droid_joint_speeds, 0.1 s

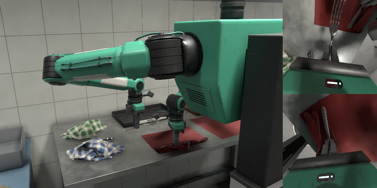R joints 64 19 -107 115 56 -80 33, 343 -6 18, -1 0 -100, 94 -33 -1, 6. L joints 81 40 -107 118 73 -73 -14, 457 149 104, 0 0 -100, -100 9 0, 8. Torso joints 781. Base. Camera -508 642 567, 85 -46 -27, -48 -87 -3

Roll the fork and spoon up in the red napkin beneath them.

[0.10, 0.09, 0.05, -0.01, 0.11, 0.03, -0.22, 0.95, 0.00, 0.00, 0.00, 0.00, 0.00, 0.00, 0.00, 0.95, 0.000, 0.000, 0.000, 0.00]
